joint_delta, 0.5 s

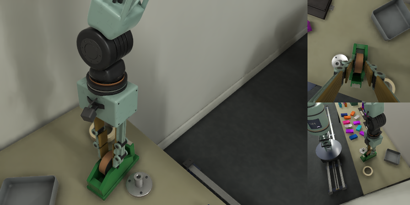R joints -35 49 107 21 21 94, 633 476 109, -3 13 -99, 98 21 0, 41. Torso joints 242. Camera 241 676 742, 51 -48 -71, -69 -73 0

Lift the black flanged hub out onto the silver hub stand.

R500500500500500500480
